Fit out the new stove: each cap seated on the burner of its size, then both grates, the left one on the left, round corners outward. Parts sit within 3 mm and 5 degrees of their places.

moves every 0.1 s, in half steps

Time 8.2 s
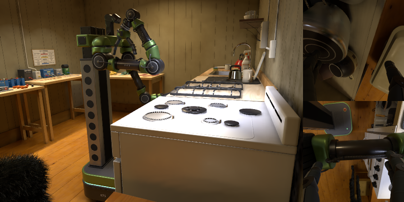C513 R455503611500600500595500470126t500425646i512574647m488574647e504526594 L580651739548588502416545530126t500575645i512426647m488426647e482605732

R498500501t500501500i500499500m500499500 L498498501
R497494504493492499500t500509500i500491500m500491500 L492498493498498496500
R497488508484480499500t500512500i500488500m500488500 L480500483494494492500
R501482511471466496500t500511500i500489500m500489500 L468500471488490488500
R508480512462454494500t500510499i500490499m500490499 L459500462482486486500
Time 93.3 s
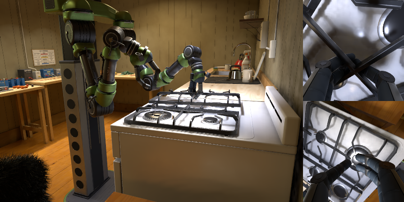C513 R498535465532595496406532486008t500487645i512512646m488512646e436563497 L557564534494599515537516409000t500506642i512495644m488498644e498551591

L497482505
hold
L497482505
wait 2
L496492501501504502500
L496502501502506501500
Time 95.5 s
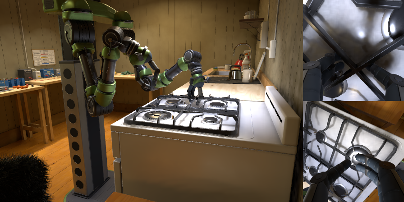C513 R497535465533594496406532486008t500487645i512512646m488512646e436563498 L557570535494599516534517408039t500529644i512473647m488474646e497552592

L499488502t500517502
L499472502
L499452502i500499500
L497430503t500494501
L497418503t500487500
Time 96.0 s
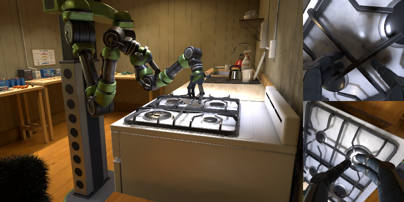C513 R498535465532595496406532486008t500487645i512512646m488512646e436563497 L557564535494598517534518408057t500545646i512471647m488471647e498550591

L497422503t500486500
L499436502
L499458502
hold
L499488502
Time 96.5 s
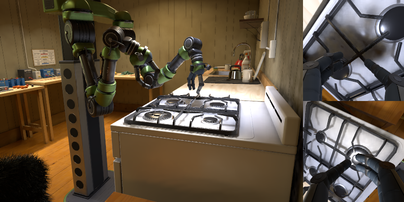C513 R498535465532594496406532486008t500487645i512512646m488512646e436563497 L557553535493598517534518408043t500531646i512471647m488471647e502546588

hold
hold
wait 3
L501500502
L501502502
hold
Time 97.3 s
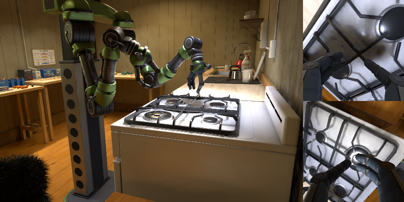C513 R497535465532594496406532486008t500487645i512512646m488512646e436563497 L557553535493598517534518408043t500531646i512471647m488471647e502546587

hold
hold
hold
L496492507497500497500
L491486511495500491500
L484474517491502482500
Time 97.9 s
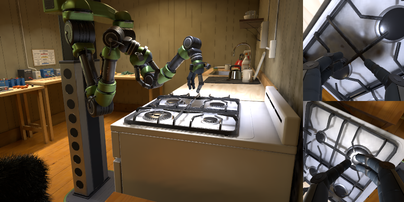C513 R498535465532595496406532486008t500487645i512512646m488512646e436563497 L557552535496599516534516407043t500531646i512471647m488471647e502546588

L479464520489502474500
L472454526487502466500
L469448531484502463500
L465444532482502459500
L464444535482500459500
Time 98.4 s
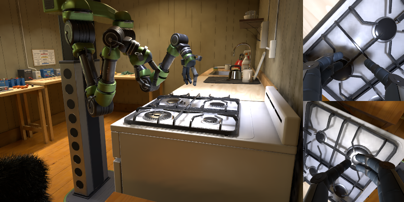C513 R497535465532594496406532486008t500487645i512512646m488512646e436563497 L552543540518598506535499406043t500531646i512471647m488471647e495553592

L465446532483498461500
L469452529486498464500
L473460524488498470500
L481470520492498477500
L487482514494498485500
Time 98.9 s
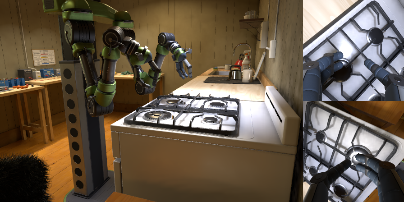C513 R497535465532594496406532486008t500487645i512512646m488512646e436563497 L548535544538592498534483407043t500531646i512471647m488471647e487558596

L494490508
hold
hold
hold
hold
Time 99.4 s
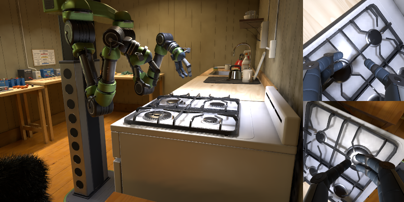C513 R498535465532594496406532486008t500487645i512512646m488512646e436563497 L547534544540591497534482408043t500531646i512471647m488471647e486559596

hold
hold
hold
hold
hold
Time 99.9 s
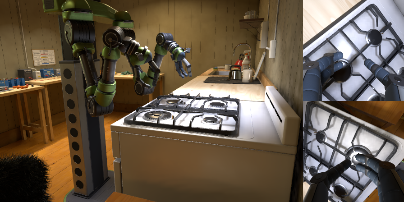C513 R497535465532594496406532486008t500487645i512512646m488512646e436563497 L547534544540591497534482408043t500531646i512471647m488471647e486559596

done
